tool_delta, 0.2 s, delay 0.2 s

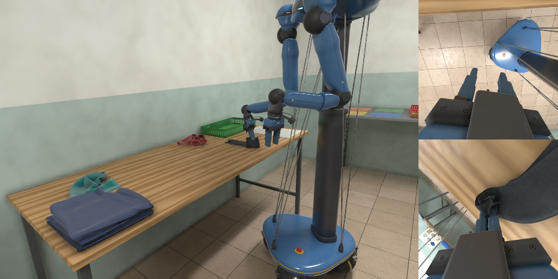R 268 449 1636, 9 81 -58, -4 59 81, 7. L 285 344 1176, -7 99 11, 81 -1 59, 45. Base. Camera 505, -1 26 97, 100 5 0

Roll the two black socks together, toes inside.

R500510499509498497499 L500500500 B500500500
